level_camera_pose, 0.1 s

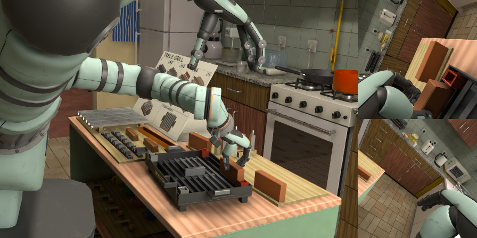R 73 88 645, 0 100 0, 97 0 25, 81, tips 13 -10 103, 18 89 104, 3 90 105. L 155 391 994, -9 96 25, -95 0 -32, 14, tips 13 -24 105, 17 -51 105, 4 -50 105. Base. Camera 1340, 1 27 96, 100 -4 0
R518522411500600500597500525081t500500500i500500500m500500500 L539598498491596525405500468014t500500500i500500500m500500500 B500500500

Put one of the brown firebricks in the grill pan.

L539599498492596525405500468000t501487496i500505498m500508497
